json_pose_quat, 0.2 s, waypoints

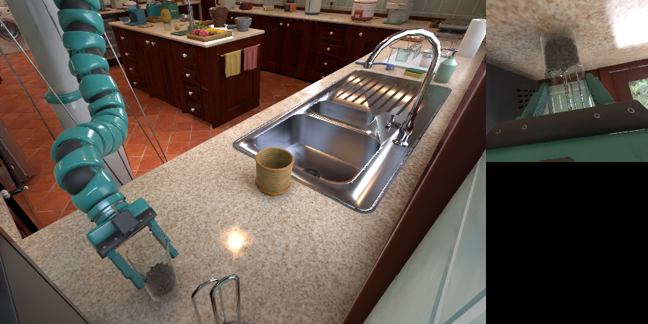R 407 -827 963, 63 -53 -57, 65 76 0, 65. Camera 562 -1084 1397, 3 79 -61, 100 -5 -1
{"arm": {"position": [0.407, -0.827, 0.963], "rotation": [0.435, 0.305, 0.832, -0.160], "gripper": 0.065}}

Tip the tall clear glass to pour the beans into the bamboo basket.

{"arm": {"position": [0.406, -0.827, 0.963], "gripper": 0.051}}
